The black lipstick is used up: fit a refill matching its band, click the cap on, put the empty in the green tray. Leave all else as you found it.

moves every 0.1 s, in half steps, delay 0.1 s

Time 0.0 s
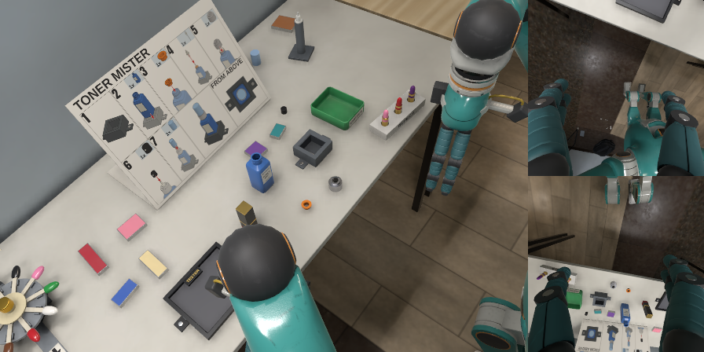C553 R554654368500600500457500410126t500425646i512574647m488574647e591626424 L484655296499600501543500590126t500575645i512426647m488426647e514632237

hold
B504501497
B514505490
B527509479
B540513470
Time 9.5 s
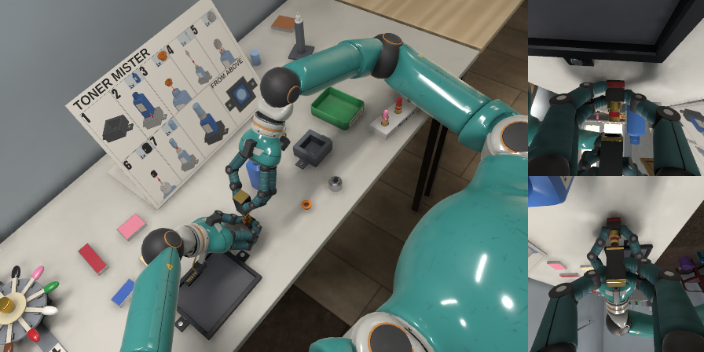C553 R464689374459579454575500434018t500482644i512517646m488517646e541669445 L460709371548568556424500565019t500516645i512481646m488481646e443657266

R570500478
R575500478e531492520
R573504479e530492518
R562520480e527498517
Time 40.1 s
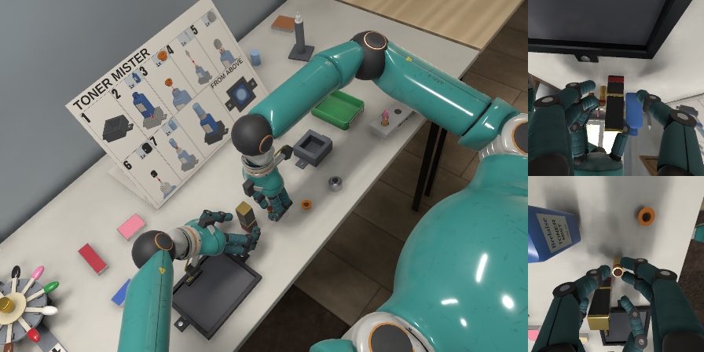C553 R474705378500600500575500434012t500484646i512513647m488514646e529653427 L457705368548568556424500565058t500538646i512463646m488463646e444656263

R500470500t500505500i500495500m500495500 L479464477
R499466498t500501500i500495500m500495500 L477452474
R500470500t500503499i500498499m500499499e502480492 L475444470
R500482500t500506497i500496498m500497498 L477450474
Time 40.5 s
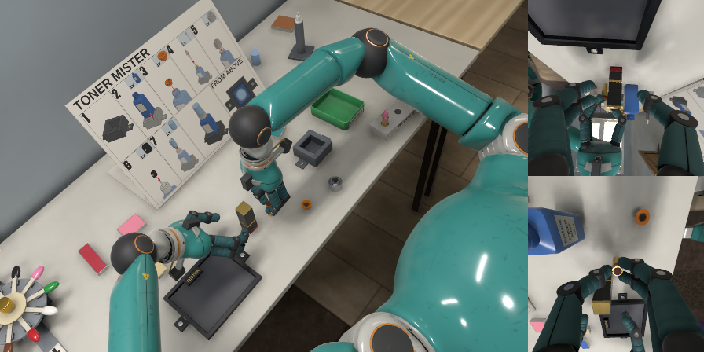C553 R474699378500600500575500434006t500487646i512510647m488510647e529651426 L452695362548568556424500565060t500539646i512463646m488462646e447656259

Rt500510496i500495497m500495498 L483464482
Rt500509496i500494497m500495498 L491482491
R500500500i500493497m500494498
Rt500508497
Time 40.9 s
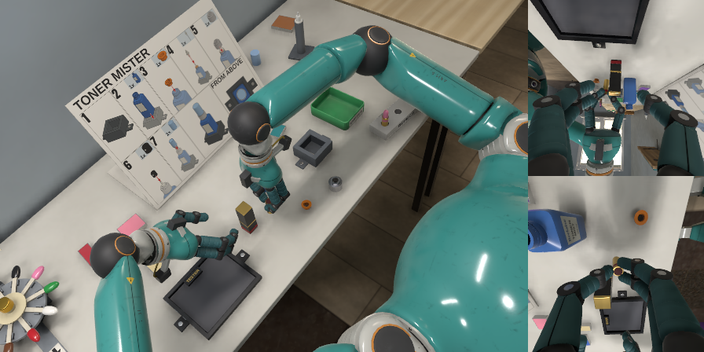C553 R474698379500600500575500434004t500489645i512510647m488510646e530649426 L449689359548568555424500565060t500539646i512463646m488462646e448655257

L503500501
R500496500
R500478500 L500500500
R501458502
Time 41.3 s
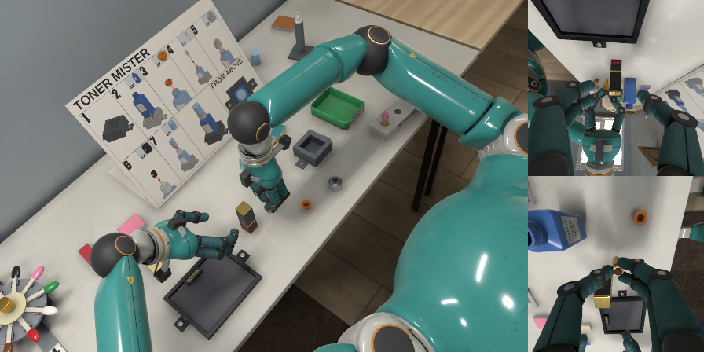C553 R474697379500600500575500434004t500489645i512510647m488510646e530649426 L449689359548568555424500565060t500539646i512463646m488462646e448655257

R508448514
R517450532
R535468561e543484543
R550486584500498500500e560496565
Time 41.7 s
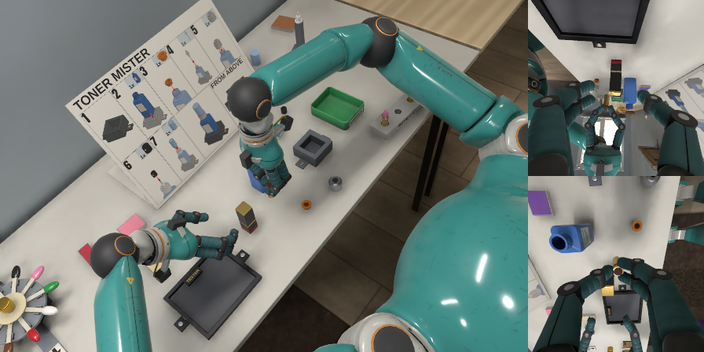C553 R476686383500600500575500434004t500489645i512510647m488510646e532645427 L449689359548568555424500565060t500539646i512463646m488462646e448655257

R557496597e568506572
R557500597e574510569
R556500595e573510560
R556500595502498499500e574512553
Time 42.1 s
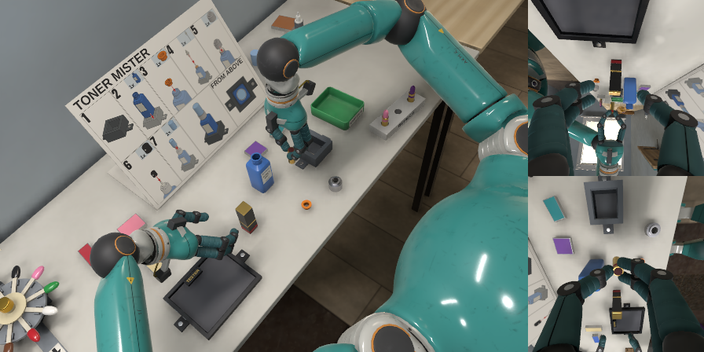C553 R489686404499600500576500435004t500489645i512510647m488510646e547645441 L449689359548568555424500565060t500539646i512463646m488462646e448655257

R557500597e578514549
R557500597e580514543
R557500597e576516536
R557500597500498500500e575516530
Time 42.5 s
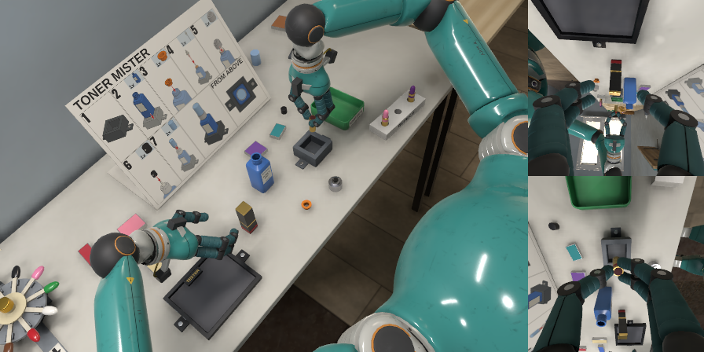C553 R502685425500600500577500436004t500489645i512510647m488510646e565648452 L449689359548568556424500565060t500539646i512463646m488462646e448655257

R557500597e576512523
R555500593e570510517
R543510577e557512513
R531522554502498499500
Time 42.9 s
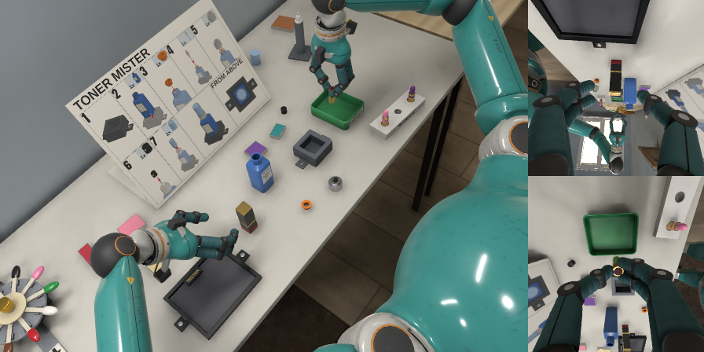C553 R514686445499600500577500436004t500489645i512510647m488510646e582651458 L449689359548568555424500565060t500539646i512463646m488462646e448655257

R515534528
R505536509
R500524500
hold
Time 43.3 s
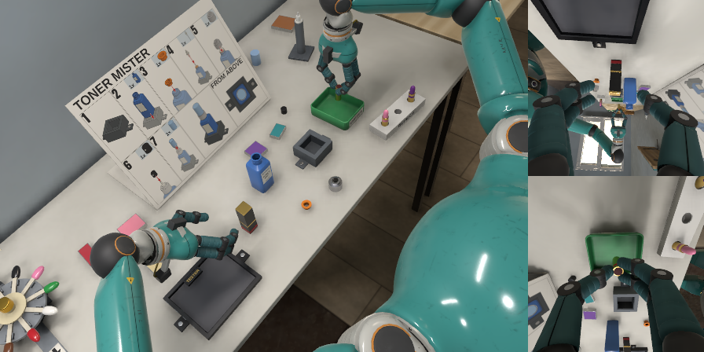C553 R517693450500600500578500437004t500489645i512510647m488510646e588654459 L449689359548568555424500565060t500539646i512463646m488462646e448655257

hold
hold
R500518500
R500536500
R500546500
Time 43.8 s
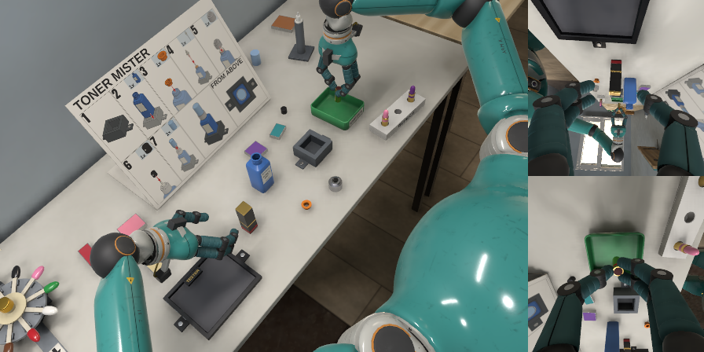C553 R517694450500600500578500437004t500489645i512510647m488510646e588655460 L449689359548568555424500565060t500539646i512463646m488462646e448655257

R500544500
R498534501
R500524500
hold
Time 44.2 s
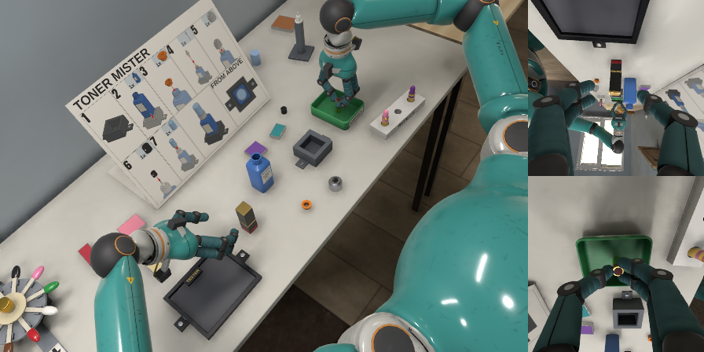C553 R517703450500600500578500437004t500489645i512510647m488510646e589659461 L449689359548568555424500565060t500539646i512463646m488462646e448655257

R500506500
hold
hold
Rt500506497i500496498m500495498
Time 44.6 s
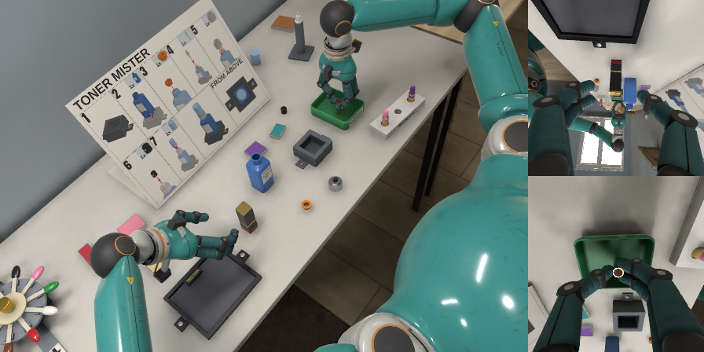C553 R517704450500600500578500437004t500489645i512509646m488510646e589659461 L449689359548568555424500565060t500539646i512463646m488462646e448655257

R501502502t500502499i500499499m500498499
Rt500499500i500501500m500501500
Rt500498500i500502500m500502500
R500498500t500497500i500503500m500504500
R500492500t500496500i500505500m500505500
R500472500t500487500i500514500m500513500e500484496
R500452500t500485500i500517500m500515500
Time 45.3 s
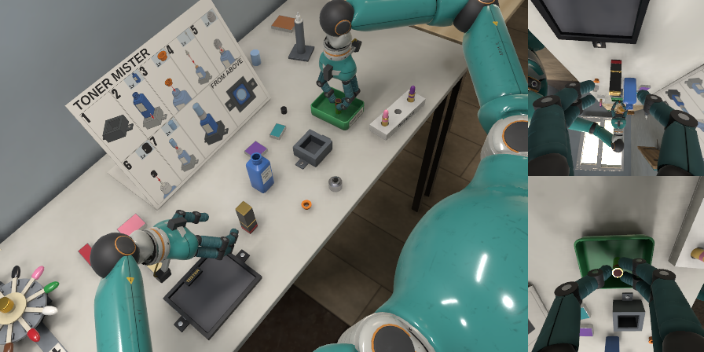C553 R517704450500600500578500437010t500485645i512512646m488513646e589659461 L449689359548568555424500565060t500539646i512463646m488462646e448655257

R500430500t500488500i500513501
R500416500
R502426499
R502446499
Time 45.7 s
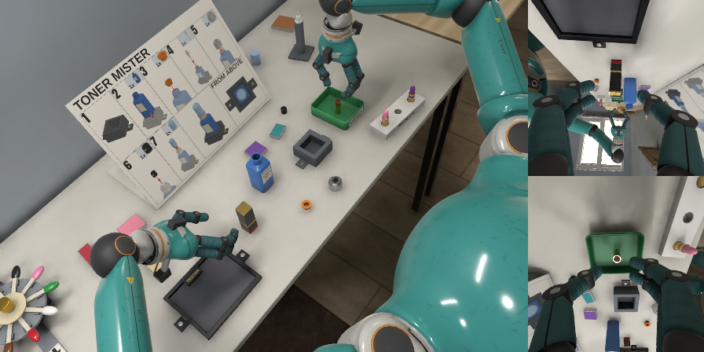C553 R517690450500600500578500437039t500471645i512527647m488527646e587654459 L449689359548568555424500565060t500539646i512463646m488462646e448655257

R500472500
hold
hold
R500500500
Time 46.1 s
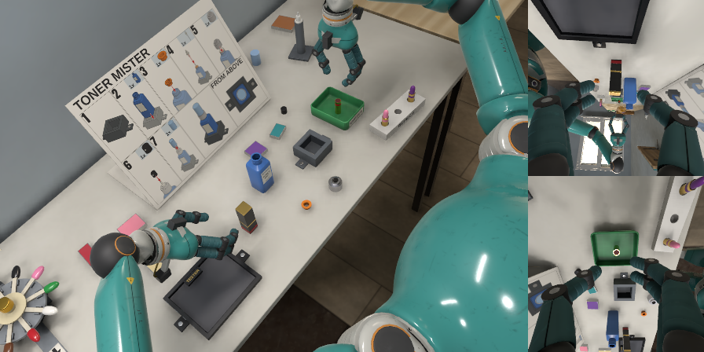C553 R517682450500600500578500437040t500471645i512528647m488528646e585651458 L449689359548568555424500565060t500539646i512463646m488462646e448655257

hold
hold
hold
hold
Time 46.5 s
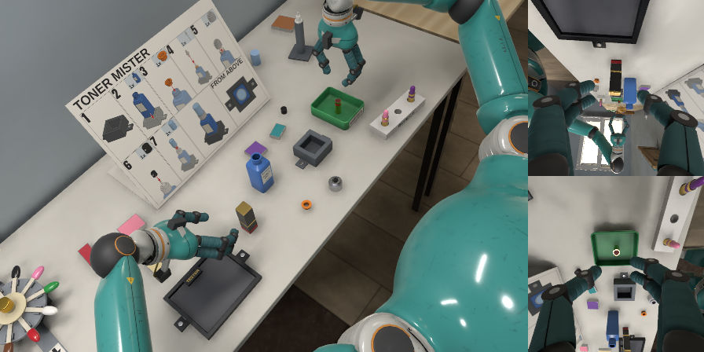C553 R517682450500600500578500437040t500471645i512528647m488528646e585651458 L449689359548568555424500565060t500539646i512463646m488462646e448655257

hold
hold
hold
hold
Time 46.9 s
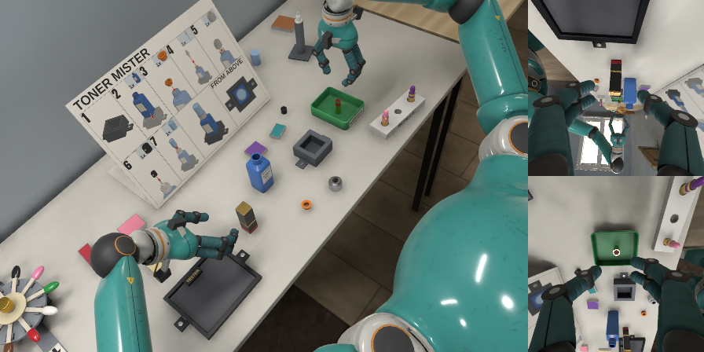C553 R517682450500600500578500437040t500471645i512528647m488528646e585651458 L449689359548568555424500565060t500539646i512463646m488462646e448655257

done
